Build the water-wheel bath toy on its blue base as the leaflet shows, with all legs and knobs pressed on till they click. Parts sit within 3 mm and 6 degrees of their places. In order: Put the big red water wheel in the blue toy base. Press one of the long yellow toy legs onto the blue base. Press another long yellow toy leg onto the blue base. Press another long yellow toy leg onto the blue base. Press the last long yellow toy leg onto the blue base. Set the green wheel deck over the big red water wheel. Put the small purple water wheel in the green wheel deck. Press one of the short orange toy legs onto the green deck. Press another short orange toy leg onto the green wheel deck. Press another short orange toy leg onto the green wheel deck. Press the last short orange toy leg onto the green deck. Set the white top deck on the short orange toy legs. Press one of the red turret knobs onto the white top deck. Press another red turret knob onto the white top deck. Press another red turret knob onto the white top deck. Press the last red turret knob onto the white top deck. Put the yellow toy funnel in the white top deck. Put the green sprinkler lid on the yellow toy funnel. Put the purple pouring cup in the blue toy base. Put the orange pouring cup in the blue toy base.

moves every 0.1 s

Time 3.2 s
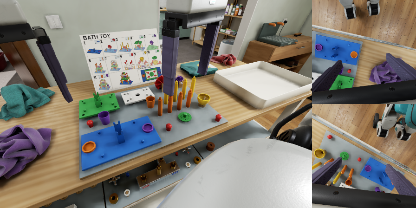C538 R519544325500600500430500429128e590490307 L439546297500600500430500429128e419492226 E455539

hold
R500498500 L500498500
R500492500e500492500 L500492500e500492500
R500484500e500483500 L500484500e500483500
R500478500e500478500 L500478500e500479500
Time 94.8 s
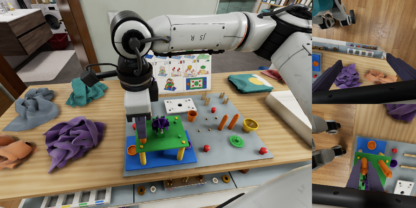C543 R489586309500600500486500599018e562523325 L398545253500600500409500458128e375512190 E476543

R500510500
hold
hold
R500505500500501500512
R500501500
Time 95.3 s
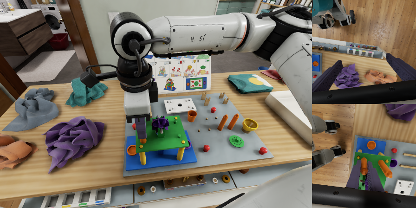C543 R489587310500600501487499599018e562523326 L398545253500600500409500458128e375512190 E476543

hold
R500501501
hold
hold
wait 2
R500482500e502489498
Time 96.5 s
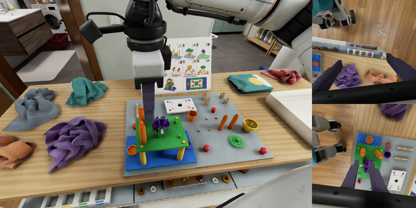C543 R495568312500600501487499599030e570515322 L398545253500600500409500458128e376512190 E476543

R546500519
R547509520
R547513520
R546514519e542514482
R546514519
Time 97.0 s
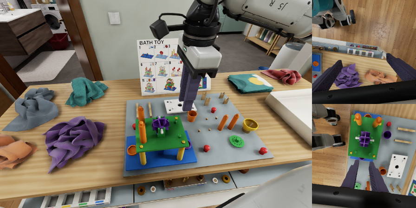C543 R523571324499600500486500599030e595523315 L398545253500600500409500458128e375512190 E476543

R546514520
R547514520
R547514520
R546515519
R545516519501500499504
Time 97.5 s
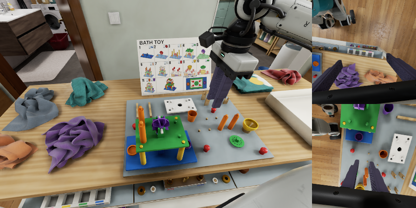C543 R549579335499600499486500599030e614532302 L398545253500600500409500458128e375512190 E476543

R544520519
R541525517
R533532514
R525537511500500500500
R515534507
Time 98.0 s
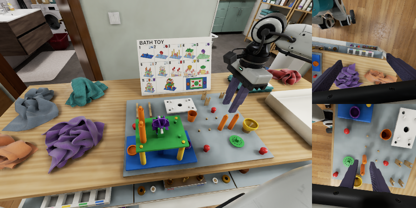C543 R568593343499600500486500599034e622537292 L398545253500600500409500458128e375511190 E476543

R506527503
R502514501
R500504500
hold
hold
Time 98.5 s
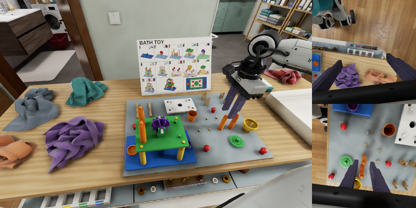C543 R571602345499600500486500599034e623538291 L398545253500600500409500458128e375511190 E476543

R500517500
R499534500
R500535500
R500526500
R500514500
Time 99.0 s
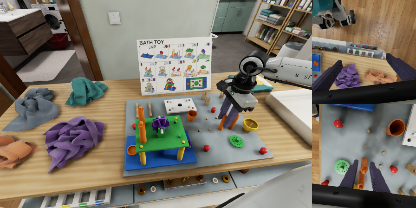C543 R571617344500600500486500599034e623539291 L398545253500600500409500458128e375511190 E476543

hold
R500500500
R500500500500500499466
hold
hold
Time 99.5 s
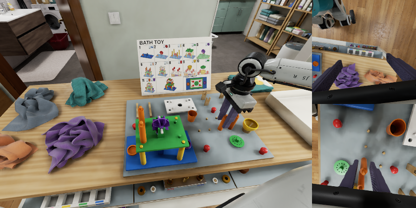C543 R571617345500600500486500599034e622539292 L398545253500600500409500458128e375511190 E476543

hold
hold
hold
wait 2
R499485500
R497470499
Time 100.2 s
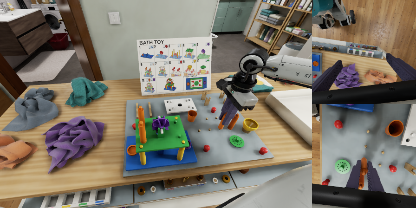C543 R570614345500600500486500599018e622539291 L398545253500600500409500458128e375511190 E476543

R487465496
R475466492500501500500e493493511
R465470490e488491517 Le500498499
R460474489
R459476488
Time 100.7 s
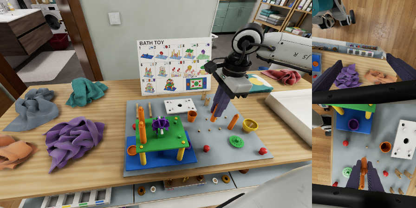C543 R554596340500600501487499599018e618536298 L398545253500600500409500458128e375512190 E476543

R458478488
R457479488
R457479487e473488524
R457478487e472484522
R458479488
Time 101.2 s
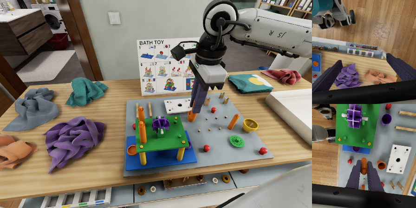C543 R530583332501600501487500599018e603530312 L398545253500600500409500458128e376511190 E476543

R460482489
R464488490
R476499493
R488509496
R496509499
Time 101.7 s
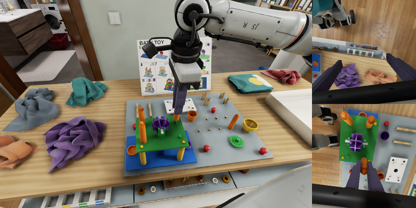C543 R516582328500600500487500599018e589526319 L398545253500600500409500458128e376511190 E476543

hold
hold
hold
R500502500
R500505500
R500507499
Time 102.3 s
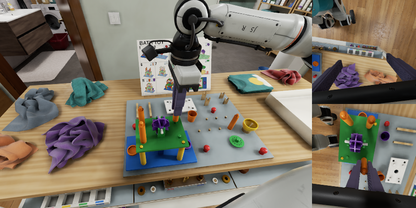C543 R516583328500600500487500599018e589527319 L398545253500600500409500458128e376511190 E476543

R500508500
R500509500
R500509500
R500508500
R500509500
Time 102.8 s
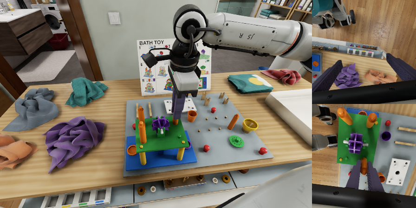C543 R516587328500600500487500599018e590529319 L398545253500600500409500458128e375511190 E476543

R500510500
R500509500
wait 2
R500505500500500501512
R500501500
R500500500
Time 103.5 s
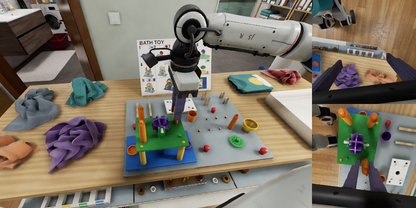C543 R516587328500600500487500599025e590529319 L398545253500600500409500458128e376511190 E476543

hold
R500500500500500500500
hold
hold
hold
R500482500
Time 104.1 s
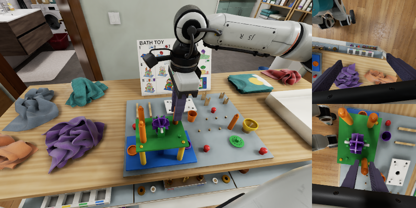C543 R516586328500600500487500599030e590529319 L398545253500600500409500458128e375511190 E476543

R502464501e498483498
R508460502
R517465503
R530482507
R540500511
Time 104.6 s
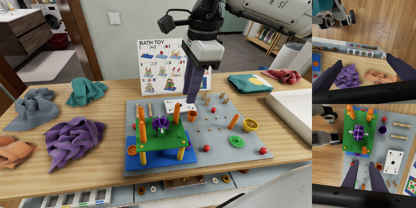C543 R526570331499600500487499599030e595523316 L398545253500600500409500458128e376511190 E476543

R544513512
R545521512
R545525512
R544525511
R544525511
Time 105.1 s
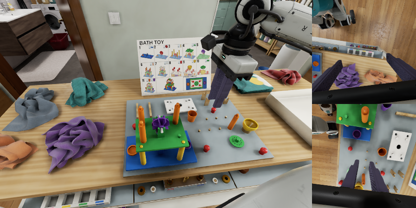C543 R551582337499600500487500599030e613532303 L398545253500600500409500458128e375511190 E476543

R544525511500500499504
R543525512
R543525512500500500500
R543524511
R540523510
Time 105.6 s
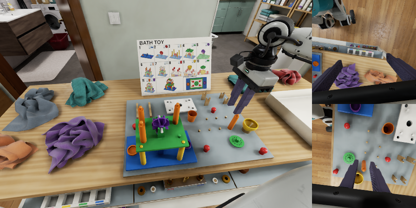C543 R575596344499600500486500599034e624537289 L398545253500600500409500458128e375511190 E476543

R530522508
R519519506
R509511503
hold
hold
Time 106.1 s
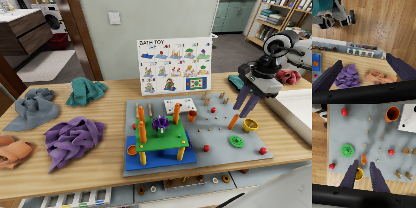C543 R583602346499600500486500599034e626538285 L398545253500600500409500458128e376511190 E476543

hold
hold
R499517500
R499534500
R499535499
R500527499
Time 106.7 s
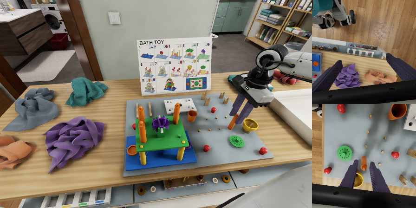C543 R582613346500600500487500599034e626539285 L398545253500600500409500458128e376511190 E476543

R500515500
hold
hold
R500499500500499500466
hold
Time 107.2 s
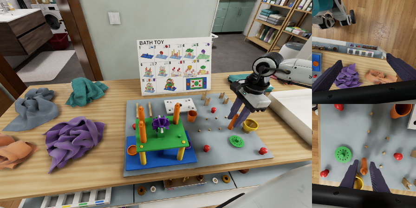C543 R582617346500600500486500599034e626539286 L398545253500600500409500458128e376511190 E476543

hold
hold
hold
hold
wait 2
R499485499
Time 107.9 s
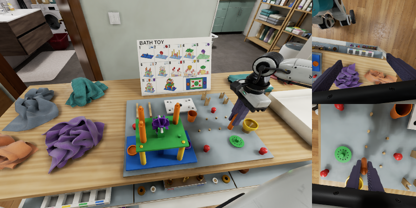C543 R582617346500600500486500599018e626539286 L398545253500600500409500458128e376511190 E476543

R496470498
R486466493
R475468487
R466472483
R460477481
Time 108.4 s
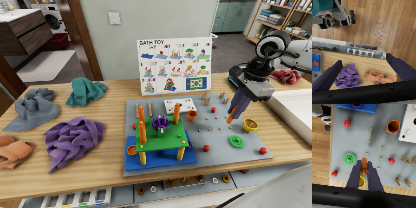C543 R574602342500600501486499599018e625538287 L398545253500600500409500458128e376511190 E476543

R458480480
R458482479e487492520 Le500500499
R458482478500501500500
R458481479
R457483479
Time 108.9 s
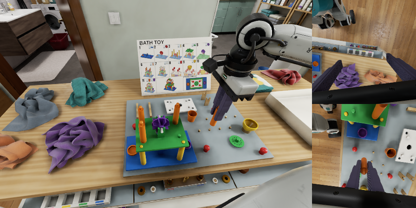C543 R549590329501600501487499599017e616534299 L398545253500600500409500458128e376511190 E476543

R457483479
R457482479
R458482479e468484525
R460485480e467483522
R464490482
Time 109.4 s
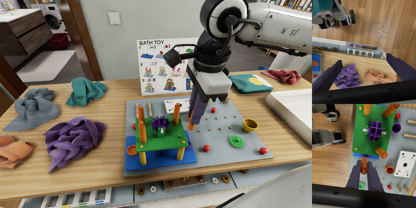C543 R528581318501600501487499599017e599526314 L398545253500600500409500458128e376511190 E476543

R475501487
R487510494
R496509498
R499504499
R500501500
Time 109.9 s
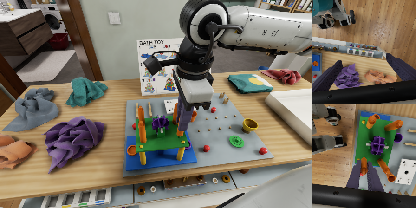C543 R518582313500600500487500599017e592525318 L398545253500600500409500458128e376511190 E476543

hold
hold
hold
R500502501
R500504501
R500507501
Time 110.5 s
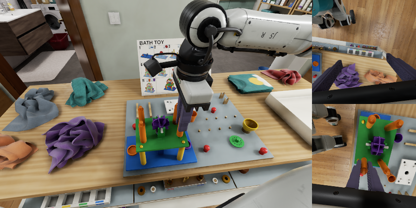C543 R518583313500600500487500599017e592526318 L398545253500600500409500458128e376511190 E476543

R500508500
R500508500
R500509500
R500509500
R500510500
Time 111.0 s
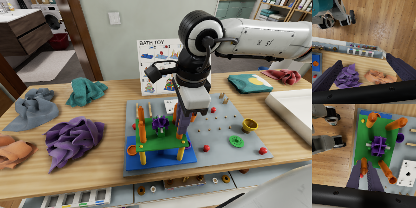C543 R518587314500600501487499599017e592528318 L398545253500600500409500458128e376511190 E476543

hold
hold
hold
hold
R500505500499500500513
R500502500
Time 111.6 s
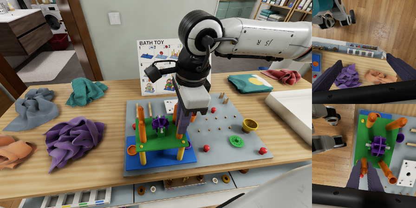C543 R518587314500600500487500599017e592528318 L398545253500600500409500458128e376511190 E476543

R500501500
hold
hold
hold
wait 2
R500482500
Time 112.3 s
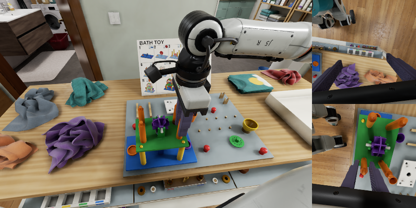C543 R518586313500600500487501599030e592528318 L398545253500600500409500458128e376511190 E476543

R500464500
R502458504e498480497
R505460510
R509477519
R512497527
